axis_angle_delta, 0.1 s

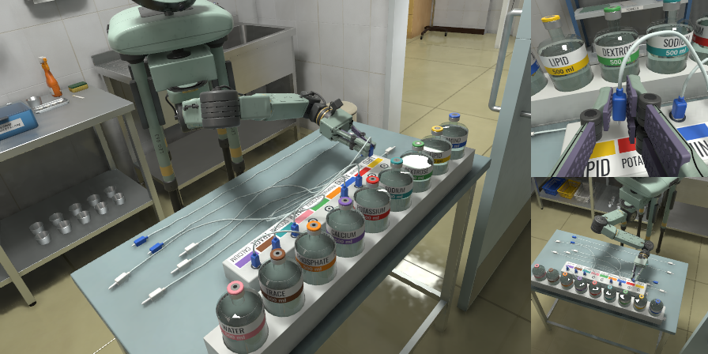R 618 416 128, 91 33 -26, 31 -94 -12, 14. Base. Camera 1464 -99 666, -82 21 -53, 31 94 -12

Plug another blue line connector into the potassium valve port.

position: 1.4 -0.8 -1.5; rotation: -0.24 -0.92 0.32 7.8; gripper: 0.0
base: 0.0 0.0 0.0
